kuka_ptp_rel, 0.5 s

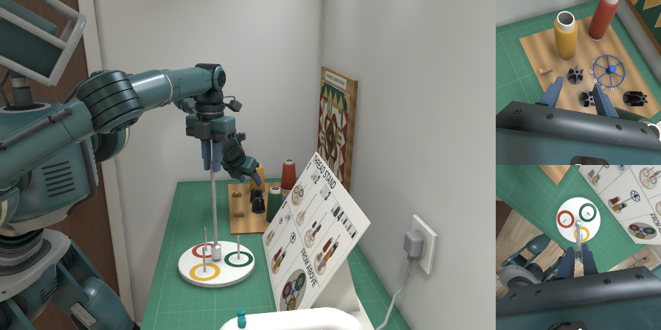R joints 119 -13 -98 68 -59 89 6, 389 148 279, 0 0 -100, 95 -30 0, 15. L joints -42 109 18 116 54 -75 118, 411 501 104, 24 57 -79, 92 -39 0, 56. Torso joints 349. Base. Camera 656 -734 605, -19 92 -33, 98 20 -1

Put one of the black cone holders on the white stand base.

R: PTP_REL {A1 6.08, A2 -0.88, A3 -7.61, A4 0.31, A5 9.44, A6 -5.09, A7 55.68}
R: GRIP(8.1)
L: PTP_REL {A1 -6.06, A2 5.42, A3 3.40, A4 -3.98, A5 4.76, A6 -1.03, A7 7.49}
SET_torso({t1 -1.0})
